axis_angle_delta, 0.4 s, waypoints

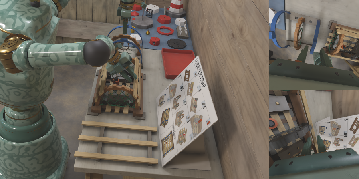R 535 -29 130, 67 0 -74, 74 0 67, 20. L 478 271 220, 0 0 -100, 0 -100 0, 40. Base. Camera 506 -1212 956, 3 80 -60, 100 3 9

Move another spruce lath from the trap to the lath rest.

right position: 1.0 0.0 -1.1; rotation: 0.13 0.85 -0.52 0.3
left position: 0.0 0.0 -0.1; rotation: -0.09 0.01 1.00 0.5
